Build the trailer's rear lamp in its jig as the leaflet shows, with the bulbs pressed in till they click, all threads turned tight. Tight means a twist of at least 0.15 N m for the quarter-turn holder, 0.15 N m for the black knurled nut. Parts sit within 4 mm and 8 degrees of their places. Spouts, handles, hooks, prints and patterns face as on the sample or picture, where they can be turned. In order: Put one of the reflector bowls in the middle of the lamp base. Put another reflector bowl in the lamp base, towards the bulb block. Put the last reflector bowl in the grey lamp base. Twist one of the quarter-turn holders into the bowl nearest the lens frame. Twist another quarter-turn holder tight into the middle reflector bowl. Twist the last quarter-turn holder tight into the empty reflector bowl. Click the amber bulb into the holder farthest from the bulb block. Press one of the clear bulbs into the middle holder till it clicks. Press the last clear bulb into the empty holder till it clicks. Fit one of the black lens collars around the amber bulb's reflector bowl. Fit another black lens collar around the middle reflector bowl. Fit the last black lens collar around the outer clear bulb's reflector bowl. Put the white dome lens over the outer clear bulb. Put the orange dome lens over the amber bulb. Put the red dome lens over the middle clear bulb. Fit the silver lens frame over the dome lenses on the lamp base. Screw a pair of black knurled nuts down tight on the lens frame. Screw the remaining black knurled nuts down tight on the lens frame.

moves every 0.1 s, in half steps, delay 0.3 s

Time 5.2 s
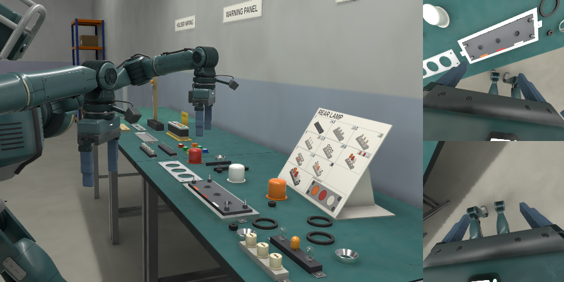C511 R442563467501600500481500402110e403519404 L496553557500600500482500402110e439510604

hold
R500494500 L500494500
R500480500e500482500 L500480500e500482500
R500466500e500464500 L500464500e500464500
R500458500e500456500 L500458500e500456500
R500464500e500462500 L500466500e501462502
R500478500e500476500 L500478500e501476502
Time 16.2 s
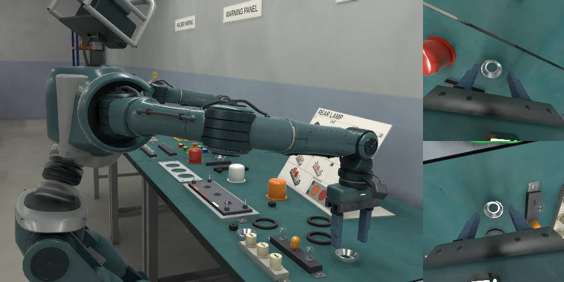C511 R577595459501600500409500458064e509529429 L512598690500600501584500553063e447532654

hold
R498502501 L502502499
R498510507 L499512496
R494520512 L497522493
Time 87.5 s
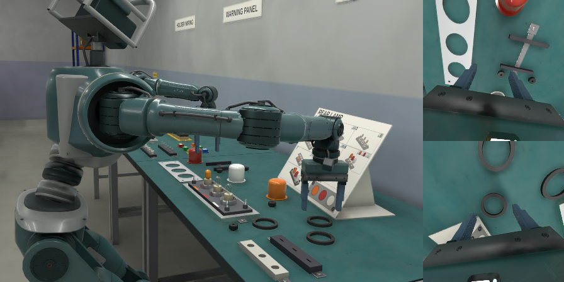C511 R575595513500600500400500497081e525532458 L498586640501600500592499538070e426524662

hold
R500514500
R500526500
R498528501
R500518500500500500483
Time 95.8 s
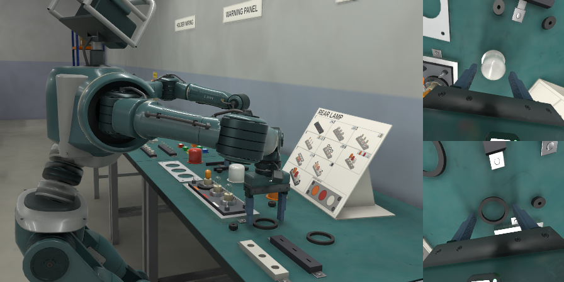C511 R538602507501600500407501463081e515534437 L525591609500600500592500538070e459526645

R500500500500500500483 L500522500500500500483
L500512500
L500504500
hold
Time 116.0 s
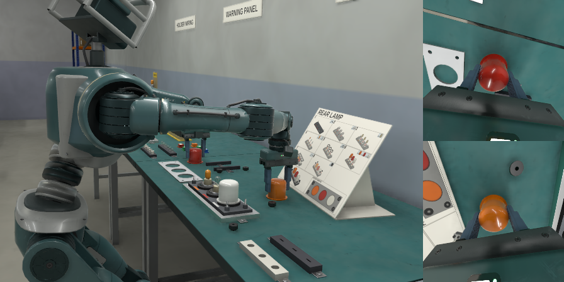C511 R554598564501600500407501463055e527534495 L485600675500600500592500538055e412530664

R488440502
R473420504
R447414507
R421422510
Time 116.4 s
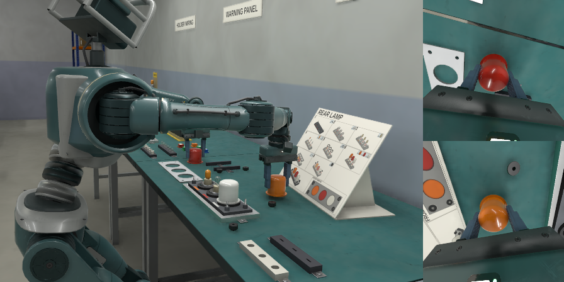C511 R554593565501600500407501463055e527533495 L485600675500600500592500538055e412530664

R399442512
R388464513
R383480514
R379492515
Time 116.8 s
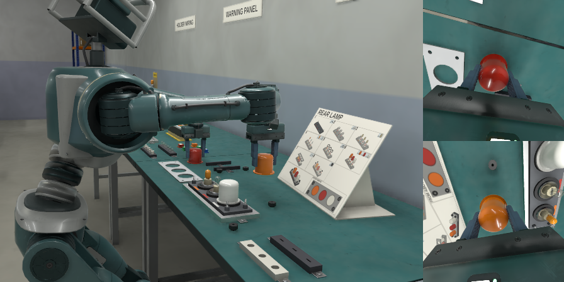C511 R541576566501600500407501463055e527524492 L485600675500600500592500538055e412530664

R388500513
R400508513
R421516510
R442526508
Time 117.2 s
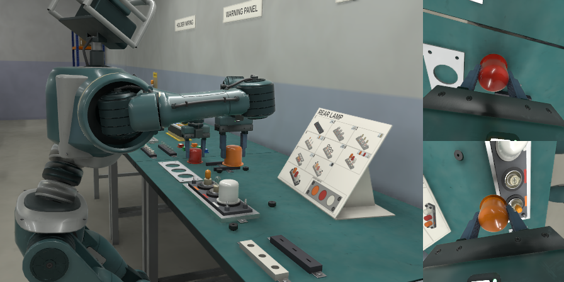C511 R516573568502600500407502463055e527521494 L485600675500600500592500538055e412530664

R465540505e498512514
R487552503
R496552501
R500542500
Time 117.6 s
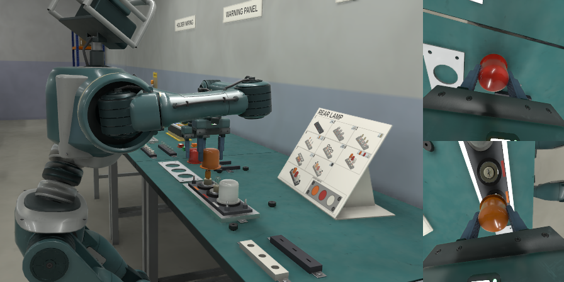C511 R501577570502600500407502463055e526522499 L485600675500600500592500538055e412530664

R500526500
R500512500
hold
hold
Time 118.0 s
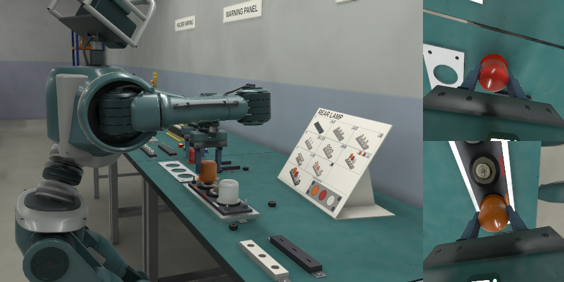C511 R500587570501600500407501463055e526526501 L485600675500600500592500538055e412529664

hold
R502504499
R502512499
R500518500
R500518500
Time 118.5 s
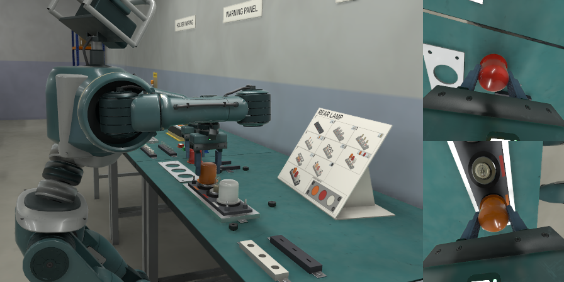C511 R500588570501600500407501463055e526527501 L485600675500600500592500538055e412529664

R500510500
hold
hold
R500504500500500500511
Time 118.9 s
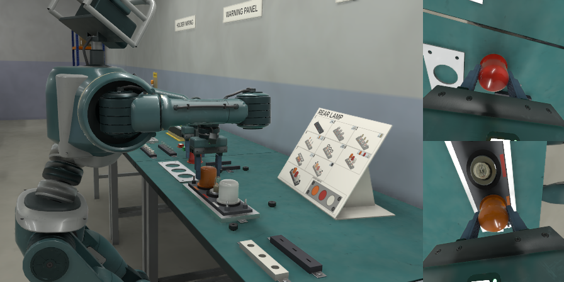C511 R500591570501600500407501463055e526529501 L485600675500600500592500538055e412529664

hold
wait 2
R500486500 L502488499
R500462500 L500466497
R503444497 L503438487
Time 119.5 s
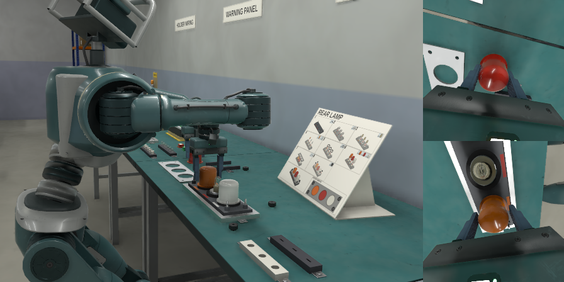C511 R500592570501600500407501463066e526529501 L485600675500600500592500538055e412529664

R507440492 L505414471
R521450472500500500470 L509408447
R541466446 L513418420e513472497
R560482421 L517440399e520474497
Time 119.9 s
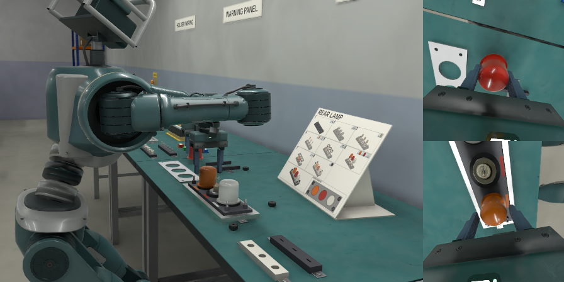C511 R500586570501600500407501463066e526525500 L485595674500600500592500538055e412528664

R573492405 L518460385e532478495
R579498398 L519478380
R582500395 L522490377
R581502394 L521498376497500500500
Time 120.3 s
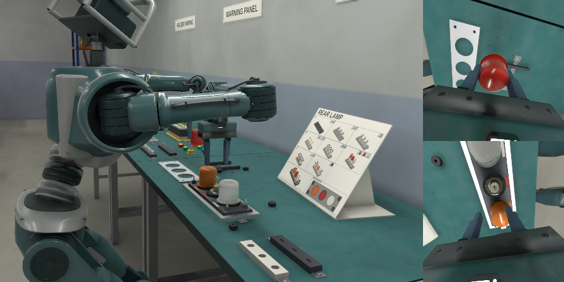C511 R508577560501600500407501463047e528522488 L488576658500600501592500538055e413523664

R581500394 L519502377
R581500394e469502407 L521500376e577484474
R582500395e468500415 L522500377e580478466
R578502399e466502430 L520500378
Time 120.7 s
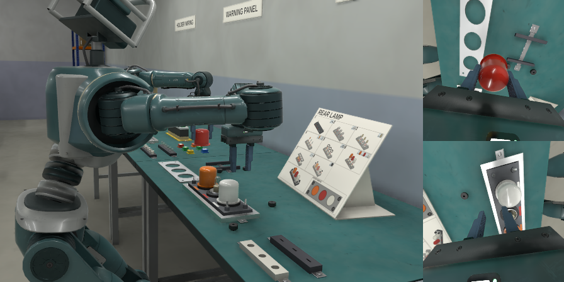C511 R525577538501600500407501463036e526524463 L493573632500600500592500538055e424520662

R574506404 L521500376
R564512417 L521500376
R551524433 L521500376
R535532457 L521500376
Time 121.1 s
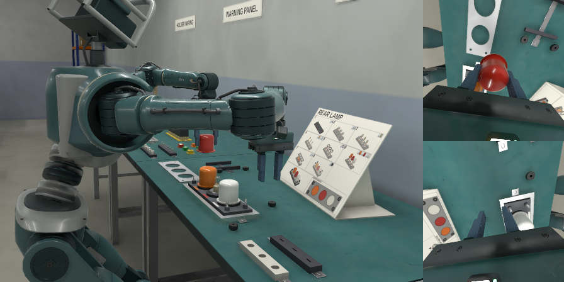C511 R543577516501600500407501463036e520524444 L498573606500600500592500538055e441516655

R518534478 L519500377
R507526492 L518502385e569492416
L517506397e555494422
L513518415e544502431
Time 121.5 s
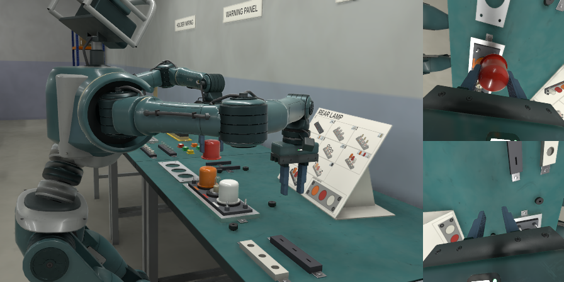C511 R554581502500600500407501463036e515527437 L503573579500600500592500538055e461514641

L510532438
L507544464
L505556483
L502554496
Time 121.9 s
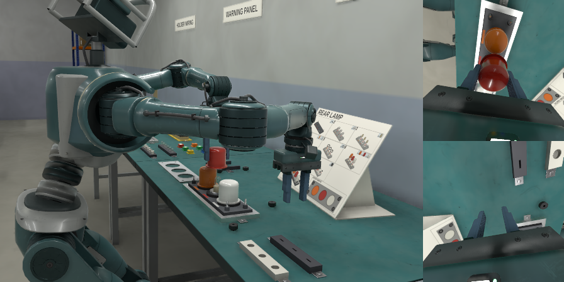C511 R555584501501600500407501463036e515528437 L507575557500600499592500538055e474513624

L500544500
L498528501
R500502500
hold
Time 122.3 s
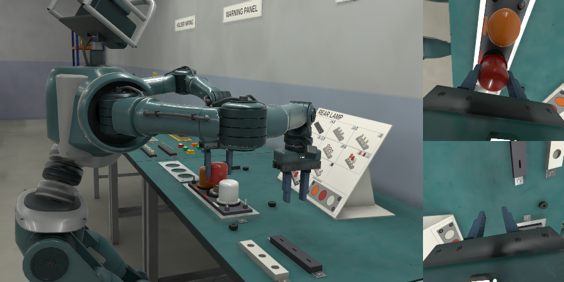C511 R555584501501600500407501463036e515528437 L508585552500600499592500538055e477518620

hold
hold
L500506500
L500512500498500501500
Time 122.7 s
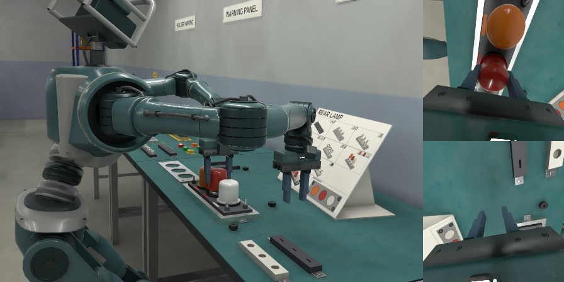C511 R555585501501600500407501463036e515528437 L508589552500600499592500538055e477520620

L500516500
L501516502
L500512500
L500504500
hold
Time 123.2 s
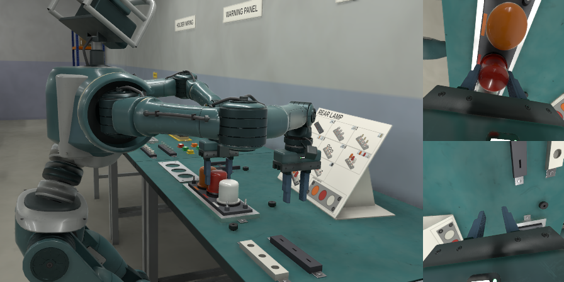C511 R555585501501600500407501463036e515528437 L507591552500600499592501538055e477522620

hold
L500502500500500500511
hold
hold
hold
